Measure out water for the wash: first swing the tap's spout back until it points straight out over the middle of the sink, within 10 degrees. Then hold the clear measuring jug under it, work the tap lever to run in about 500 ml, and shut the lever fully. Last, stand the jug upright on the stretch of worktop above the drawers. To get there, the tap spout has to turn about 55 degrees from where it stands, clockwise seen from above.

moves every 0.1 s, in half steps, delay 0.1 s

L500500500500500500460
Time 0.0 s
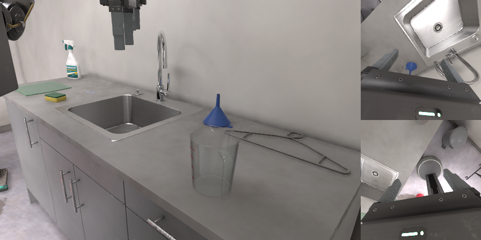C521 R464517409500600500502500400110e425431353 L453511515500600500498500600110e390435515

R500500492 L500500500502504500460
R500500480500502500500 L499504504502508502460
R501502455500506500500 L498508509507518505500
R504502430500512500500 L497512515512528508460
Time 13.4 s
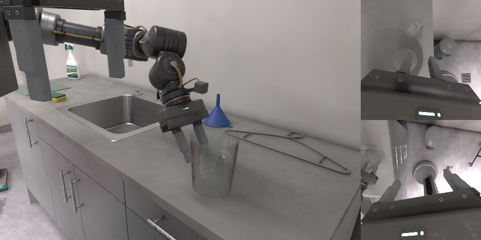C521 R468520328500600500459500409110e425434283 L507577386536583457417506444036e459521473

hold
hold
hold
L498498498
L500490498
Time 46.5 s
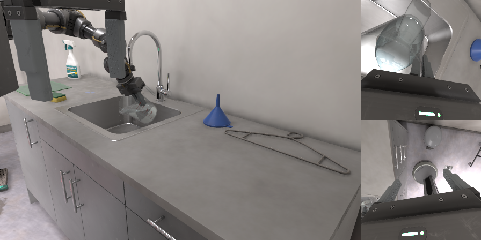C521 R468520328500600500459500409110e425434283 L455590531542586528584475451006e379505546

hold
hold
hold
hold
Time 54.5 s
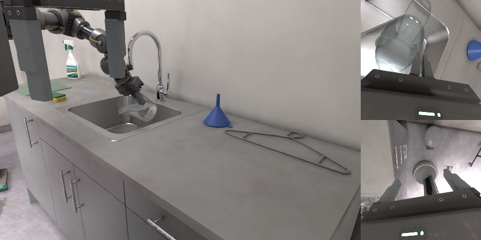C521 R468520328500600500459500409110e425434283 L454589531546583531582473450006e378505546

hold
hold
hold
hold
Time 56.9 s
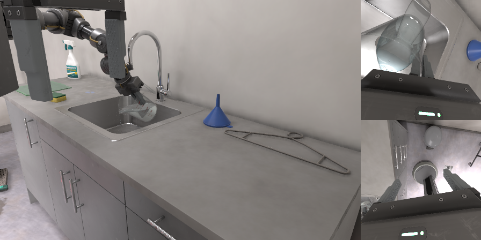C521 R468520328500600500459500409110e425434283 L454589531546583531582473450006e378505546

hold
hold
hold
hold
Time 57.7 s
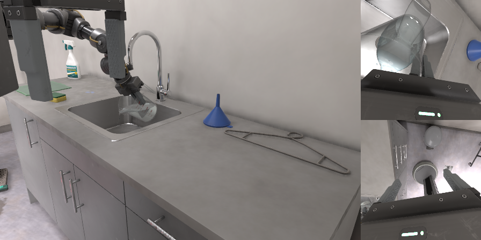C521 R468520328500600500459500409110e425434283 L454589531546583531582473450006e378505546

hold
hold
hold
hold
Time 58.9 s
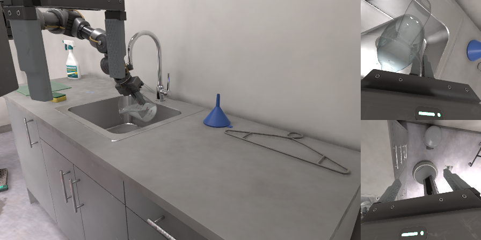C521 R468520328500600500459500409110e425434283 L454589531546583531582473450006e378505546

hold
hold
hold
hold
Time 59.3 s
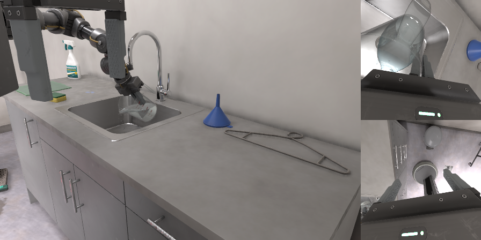C521 R468520328500600500459500409110e425434283 L454589531546583531582473450006e378505546

L500500500499500504500
L502504500496500509500
L506510501489500516500
L508514500484502522500
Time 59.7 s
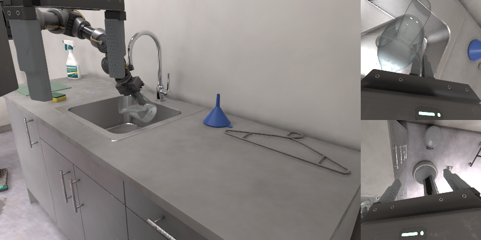C521 R468520328500600500459500409110e425434283 L455590531543586528583475451006e380505546

L510518500481500526500
L510520498479500529500
L509520494478500531500
L507520493476500533500
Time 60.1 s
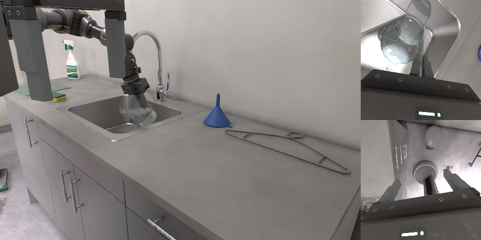C521 R468520328500600500459500409110e425434283 L457594531529594516587481454006e386504545

L504520491476500533500
L504518491478502531500e567496481
L504518489479502529500e567498477
L502514489479500529500e568498472
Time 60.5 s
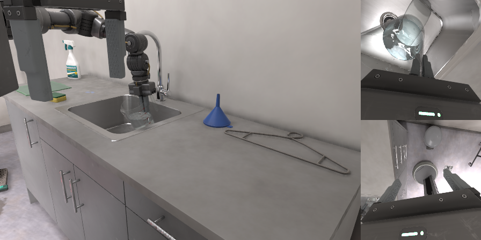C521 R468520328500600500459500409110e425434283 L458599529507600496590493456006e400504541

L500512488481500528500
L500510488484500524500
L498510488488500521500
L498506490489500516500
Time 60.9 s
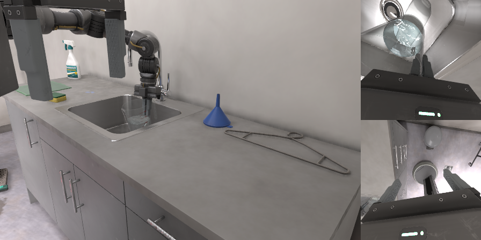C521 R468520328500600500459500409110e425434283 L458602527492598484590501457006e410505537

L498502492493500514500
L499500496496500509500
L500496498499500506500
hold
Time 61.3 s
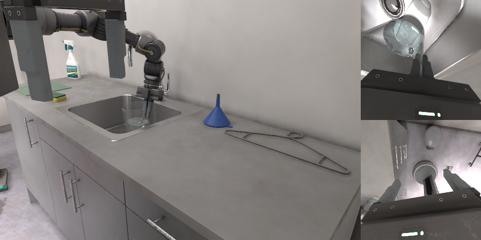C521 R468520328500600500459500409110e425434283 L458604526484596478590505457006e416507533

hold
L498496500500500502500
hold
hold
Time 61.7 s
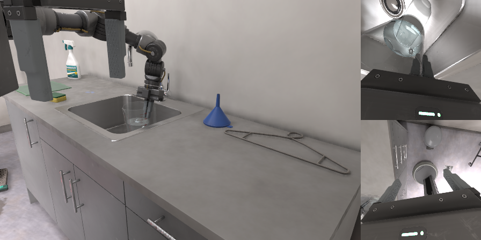C521 R468520328500600500459500409110e425434283 L458604526483596477590505456006e417507533

hold
L499482494
L501466485500500502500
L505442475
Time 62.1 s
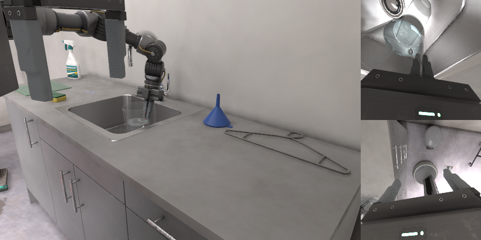C521 R468520328500600500459500409110e425434283 L458603526483596477590506456006e417507533

L507424464e498454502
Re500500502 L510408457498500502500e500440500
L511402455499500504500e505434497
L511402455e505432493
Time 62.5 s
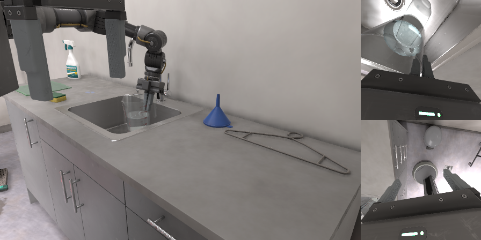C521 R468520328500600500459500409110e425434283 L460591520483596476590505457006e416500534

L513404453e504436491
L520410445498496502500e507436486
L530422435498488502500e518450480
L544446424500480502500e528466476
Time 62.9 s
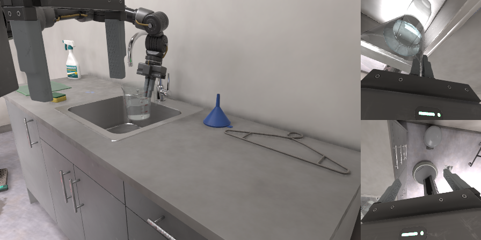C521 R468520328500600500459500409110e425434283 L462574511482595475590506457006e416488532

L556470413502472502500e537486472
L564486410500468502500e545498469
L566494410500464502500e546502466
L566496410500464502500e548504464
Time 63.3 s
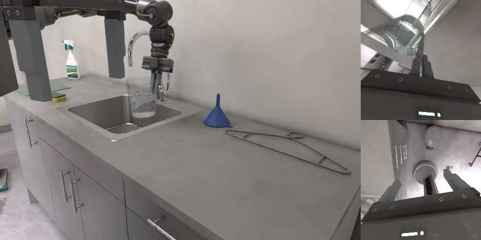C521 R468520328500600500459500409110e425434283 L472567496486595472596506473006e423485527

L564496410502464502500e551506459
L565494408500464502500e552506455
L565494408500464502500e553506451
L566496410501464504500e551504449
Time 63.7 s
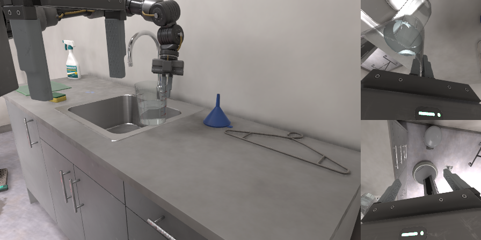C521 R468520328500600500459500409110e425434283 L484567479494595470600506496006e432486520

L564494412500464502500e552508445
L564496412500464502500e551508441
L564494412500464502500e551508437
L564496410500464502500e552508431
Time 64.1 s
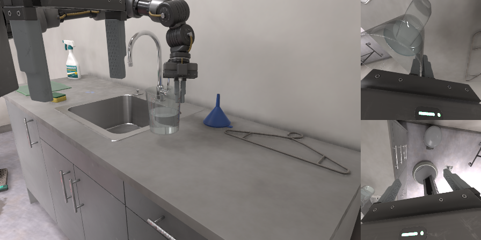C521 R468520328500600500459500409110e425434283 L497567463501595469598506520006e441488510

L564494410500464502500e549506427
L562494412500466502500e548508421
L559496417500468502500
L548502433500474502500
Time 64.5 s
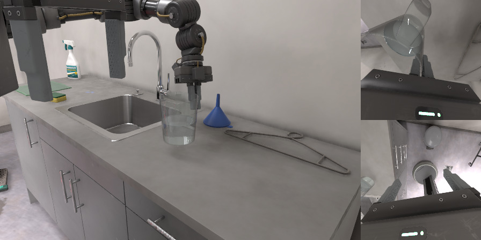C521 R468520328500600500459500409110e425434283 L509567446508595470590506542006e451490497

L533512451500480502500
L519520474498488502500
L507526486498494502500
L502528498
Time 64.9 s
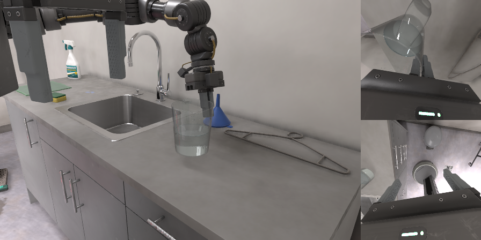C521 R468520328500600500459500409110e425434283 L517570435512595472583505555006e456493486

L498528500
L498528500
L498526498498500498534
L498516498
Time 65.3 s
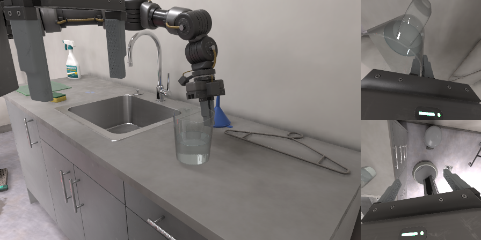C521 R468520328500600500459500409110e425434283 L518576435512595472583506556006e457497485

hold
hold
hold
L498502500500500502500
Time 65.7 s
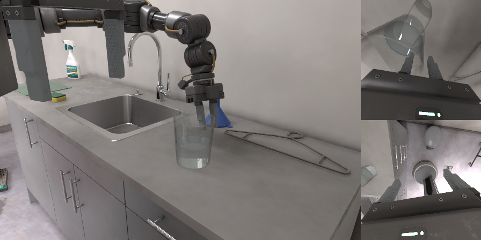C521 R468520328500600500459500409110e425434283 L517578435513595471583505556040e457499486

hold
hold
L500498500
hold
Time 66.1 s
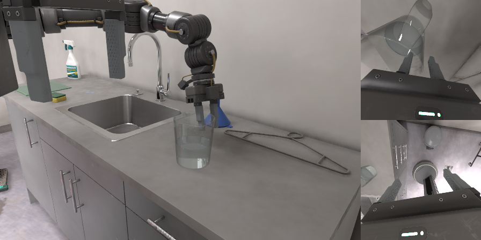C521 R468520328500600500459500409110e425434283 L517579435512595471583506556040e457499485

hold
hold
hold
L499488504
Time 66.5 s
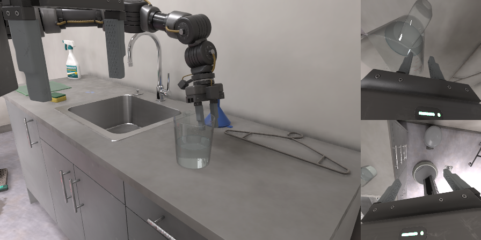C521 R468520328500600500459500409110e425434283 L517578435512595471583506556040e457499485

L496472509
L491444518
L488424523
L487406529
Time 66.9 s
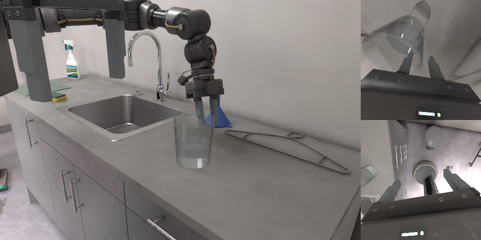C521 R468520328500600500459500409110e425434283 L516572437512595471583506556040e455494488

L486398531
L485398529e478434523
L487408527e477430517
L490430520e481438508
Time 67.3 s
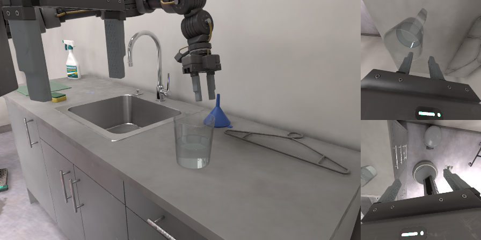C521 R468520328500600500459500409110e425434283 L514556442513595471583506556040e452485492

L493452514e485458505
L495476507
hold
hold
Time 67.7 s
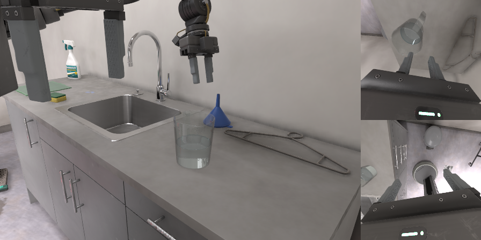C521 R468520328500600500459500409110e425434283 L513545445513595471583506556040e449476494

hold
hold
L500500500
hold
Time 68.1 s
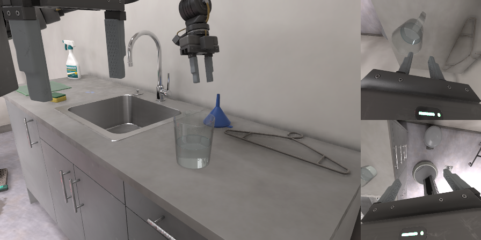C521 R468520328500600500459500409110e425434283 L513545445512595471583506556040e449476493

hold
hold
hold
hold
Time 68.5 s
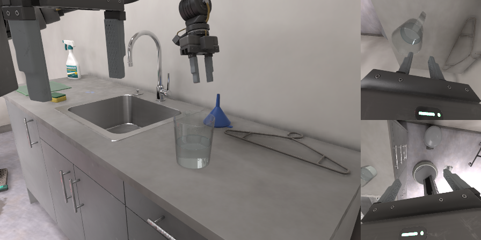C521 R468520328500600500459500409110e425434283 L513545445512595471583506556040e449476493

hold
hold
hold
hold
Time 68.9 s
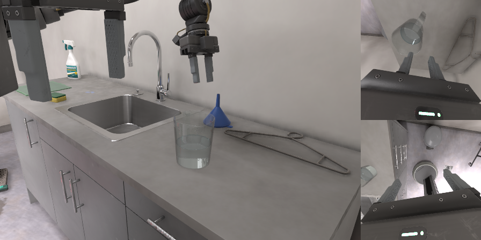C521 R468520328500600500459500409110e425434283 L513545445512595471583506556040e449476493

hold
hold
hold
hold
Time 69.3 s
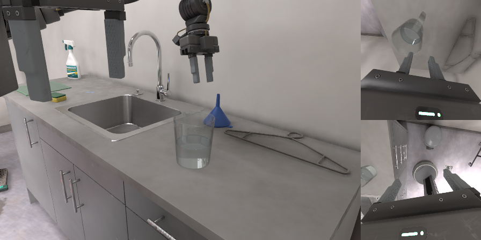C521 R468520328500600500459500409110e425434283 L513545445512595471583506556040e449476493

done
